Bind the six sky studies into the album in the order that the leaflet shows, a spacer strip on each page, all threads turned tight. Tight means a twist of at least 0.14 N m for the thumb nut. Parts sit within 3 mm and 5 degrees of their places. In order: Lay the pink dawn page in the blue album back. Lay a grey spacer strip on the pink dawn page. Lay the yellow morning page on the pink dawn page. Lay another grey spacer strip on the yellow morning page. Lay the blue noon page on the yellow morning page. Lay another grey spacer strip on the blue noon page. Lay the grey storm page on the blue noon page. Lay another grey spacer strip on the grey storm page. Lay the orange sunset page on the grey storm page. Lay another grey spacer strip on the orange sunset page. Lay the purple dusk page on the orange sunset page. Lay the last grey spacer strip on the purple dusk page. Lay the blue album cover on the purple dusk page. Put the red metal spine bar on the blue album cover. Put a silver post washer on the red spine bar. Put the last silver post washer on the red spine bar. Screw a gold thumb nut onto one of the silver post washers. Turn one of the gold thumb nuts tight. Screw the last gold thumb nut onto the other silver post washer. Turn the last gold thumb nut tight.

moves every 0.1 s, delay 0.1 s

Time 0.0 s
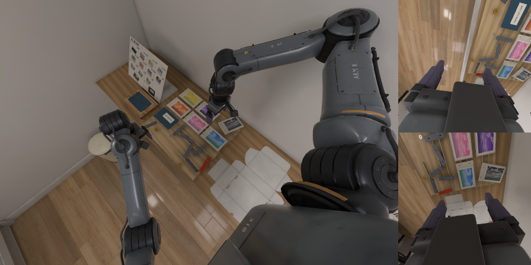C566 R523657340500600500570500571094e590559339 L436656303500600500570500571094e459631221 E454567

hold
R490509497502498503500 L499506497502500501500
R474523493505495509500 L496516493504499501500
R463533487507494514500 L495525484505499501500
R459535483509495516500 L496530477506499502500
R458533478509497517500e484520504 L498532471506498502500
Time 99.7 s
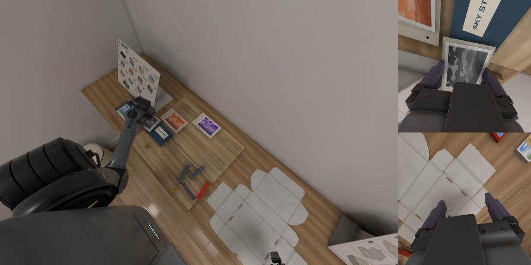C566 R577687184533594503514498401094e485635130 L418706363480597515440500420091e416650265 E547566

L490471509495504495500
L479479518494505493500
L468487525493506492500
L461492530492506492500
L460494532493505493500
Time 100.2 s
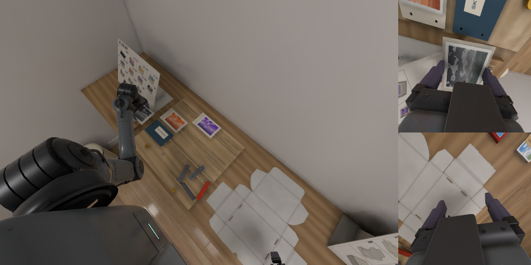C566 R577687184533594503515498401094e485635130 L410692370492599507433500425091e430650279 E547566

L463494530496504496500
L470497523498502498500
L479501515
L488503509
L494504505
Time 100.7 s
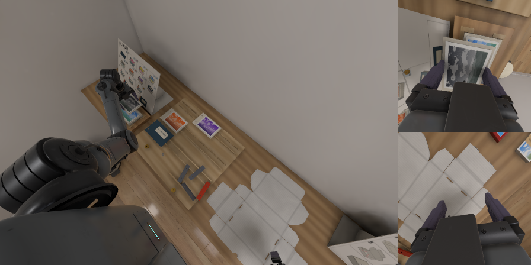C566 R577687184533594503515498401094e485635130 L392690384501600499429500430091e422640301 E547566

L498503502
hold
hold
hold
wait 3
L498500491
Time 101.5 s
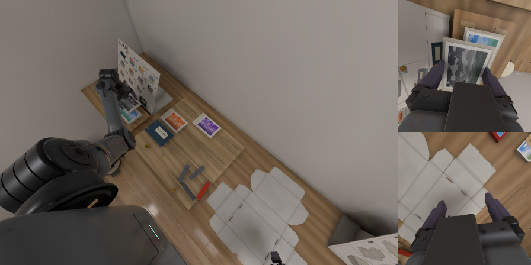C566 R577687184533594503514498401094e485635130 L391692385500600500429500430091e420640302 E547566

L495501482
L494502478
L495501480
L496500486501500500500
L498501491
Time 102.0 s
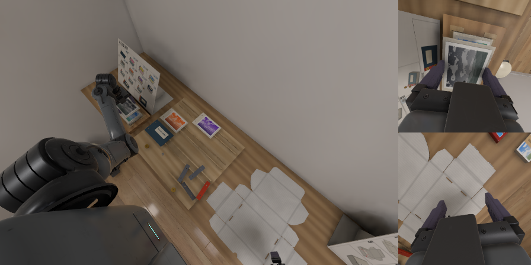C566 R577687184533594503514498401094e485635130 L388692377500600500429500429091e423643295 E547566

L499503495
L499504499
L499505501
L500505501
L500505500
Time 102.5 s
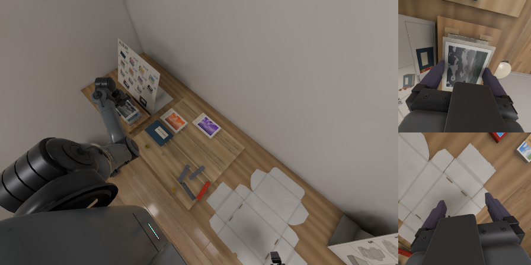C566 R577687184533594503515498401094e485635130 L388693374501600501429501430091e423644293 E547566

L500505500
hold
hold
L501502499499500499500
hold
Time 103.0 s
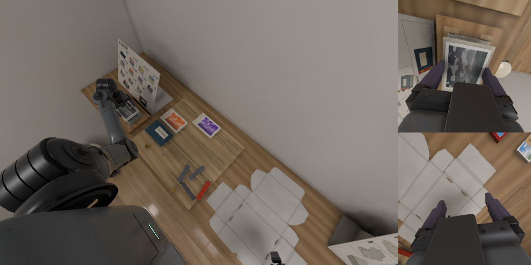C566 R577687184533594503514498401094e485635130 L388695375499600501429500429091e422645292 E547566

hold
L501494501
L501487503
L503488512499500499500
L505496518
L505499519
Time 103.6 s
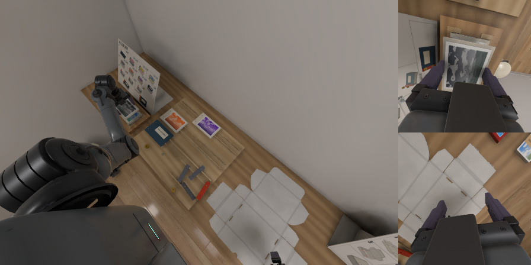C566 R577687184533594503515498401094e485635130 L388692377501600500429500429091e423643296 E547566

L504500517500500500500
L503500513
L502499509500500499500
hold
L500500501500500500500
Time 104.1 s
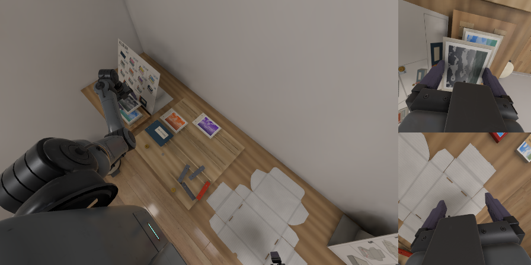C566 R577687184533594503515498401094e485635130 L390692385501600499429500429091e420639302 E547566

hold
L500500500
hold
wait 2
L498500491
L495501482
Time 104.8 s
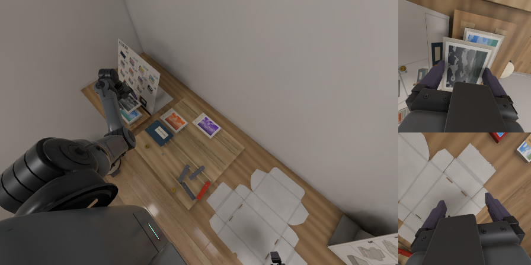C566 R577687184533594503514498401094e485635130 L391692385502600499429500429091e420639302 E547566

L495502478499500500500
L495501481
L496500487
L497500491
L499502495
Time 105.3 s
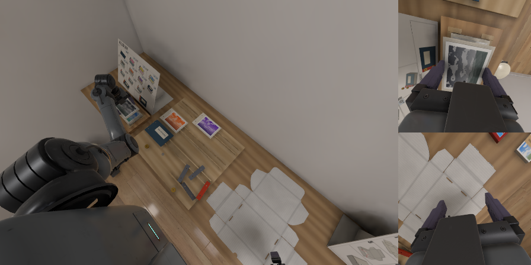C566 R577687184533594503514498401094e485635130 L388692376502600498429500429091e423643296 E547566

L500504499
L500505501
L500505501
L500505500
L500505499
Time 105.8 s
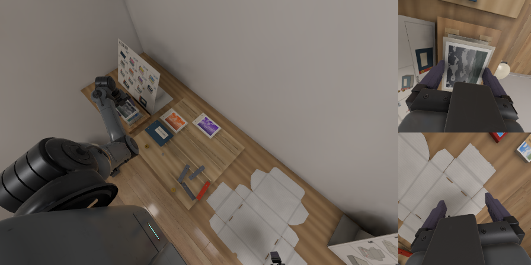C566 R577687184533594503515498401094e485635130 L388694375502600498429500429091e423644295 E547566

L500504499
L500503499499500499500
hold
hold
hold
L500497499
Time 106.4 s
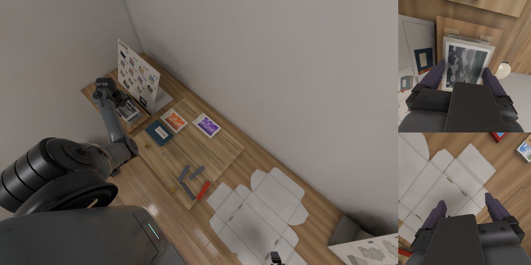C566 R577687184533594503515498401094e485635130 L388695375501600499429500430091e422644294 E547566

L500492499
L500491501499500499500
L499494502
L499499501
L500504500
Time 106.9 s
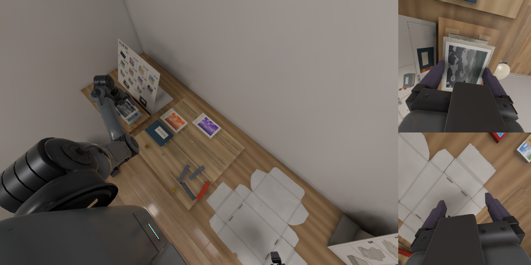C566 R577687184533594503515498401094e485635130 L388692375502600497429500429091e423643296 E547566

L500506500
L500505500
L500504500
L500504500
L500504500
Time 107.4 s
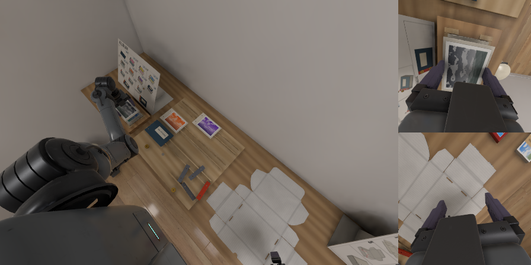C566 R577687184533594503515498401094e485635130 L388695375502600498429500430091e422643295 E547566

hold
hold
hold
hold
L500496499498500498500
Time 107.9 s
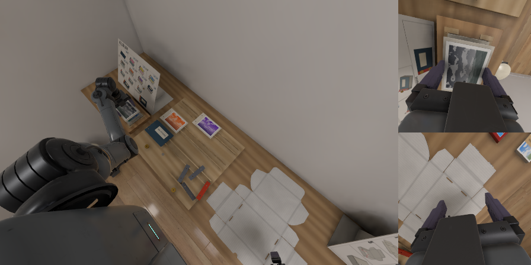C566 R577687184533594503515498401094e485635130 L388695375502600498429500429091e422644295 E547566

L501491499
L501491500499500499500
L502495499
L501500498
L500504499
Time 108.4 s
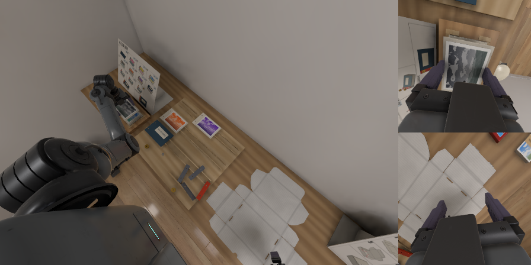C566 R577687184533594503514498401094e485635130 L388692374504600496429500429091e423643297 E547566

L500505500
L500505500
L500505500
L500504500
L500503500
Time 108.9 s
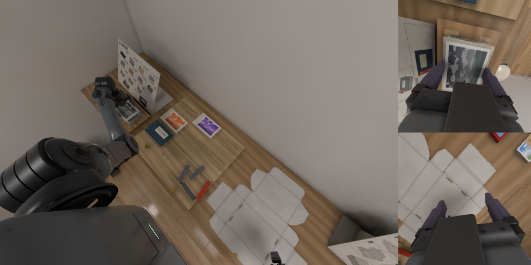C566 R577687184533594503514498401094e485635130 L388695374504600496429500429091e423643296 E547566

hold
hold
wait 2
L500507500
L500513500
L500515500
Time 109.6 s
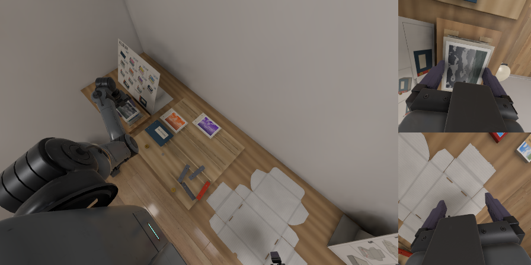C566 R577687184533594503514498401094e485635130 L388697374504600496429500429091e422643296 E547566

L500514500
L500511500
L500507500500500500510
L500503500
hold
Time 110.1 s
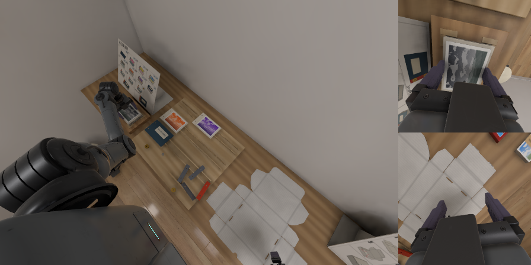C566 R577687184533594503515498401094e485635130 L388703374504600496429500429091e420643295 E547566

L500501500500500500500
hold
hold
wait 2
Le503502497
hold
